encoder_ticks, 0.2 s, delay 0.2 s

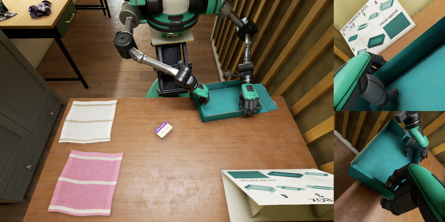R joints 87 18 -80 67 -78 68 132, 556 28 77, 0 -6 -100, -2 100 -6, 26, tips 15 26 124, 21 68 125, 4 67 125, -13 68 121, -27 70 109. L joints 36 54 -38 98 27 -35 38, 630 271 26, 41 -7 -91, -90 12 -41, 42, tips 16 -23 123, 20 -83 125, 4 -79 125, -12 -75 122, -27 -89 109. Torso joints 229. Base. Camera 1051 -212 774, -54 9 -84, 17 99 0
3034,2257,1141,2811,1159,2824,3549,26,15,26,124,21,68,125,4,67,125,-13,68,121,-27,70,109,2458,2659,1619,3167,2350,1647,2477,42,16,-23,123,20,-83,125,4,-79,125,-12,-75,122,-27,-89,109,229,0,0,2048

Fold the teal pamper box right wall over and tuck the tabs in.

3023,2250,1137,2796,1156,2817,3537,26,15,26,124,20,67,126,4,68,125,-13,68,121,-27,69,109,2451,2647,1616,3151,2337,1659,2480,49,15,-15,124,21,-80,125,4,-79,125,-12,-74,122,-28,-90,109,228,0,0,2048
